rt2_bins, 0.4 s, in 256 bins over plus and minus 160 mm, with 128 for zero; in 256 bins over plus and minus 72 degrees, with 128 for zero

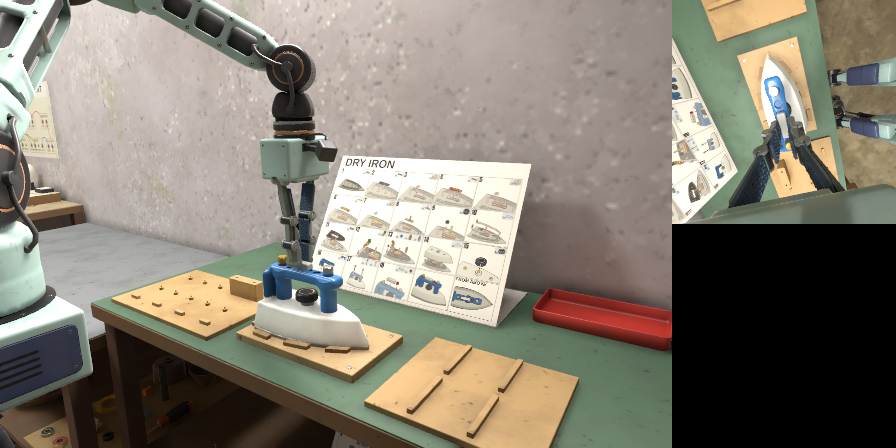R 426 -122 986, 0 0 -100, -100 -3 0, 13. Base. Camera -101 -629 1204, 75 62 -23, 63 -78 -2

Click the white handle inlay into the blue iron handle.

0 128 128 125 128 128 128 255 128 128 128
